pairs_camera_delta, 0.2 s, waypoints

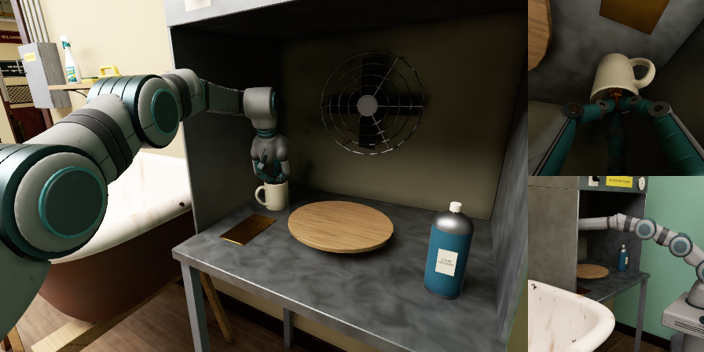R 39 4 996, 16 72 67, -72 -38 58, 6, tips 0 -12 178, 13 7 178, -10 5 178. Camera 431, -5 -95 -32

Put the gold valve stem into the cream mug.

position x=+0 y=+0 z=+0 grip=-1 thumb thumb_x=+0 thumb_y=-1 thumb_z=+0 index index_x=+1 index_y=+0 index_z=+0 middle middle_x=-1 middle_y=+0 middle_z=+0
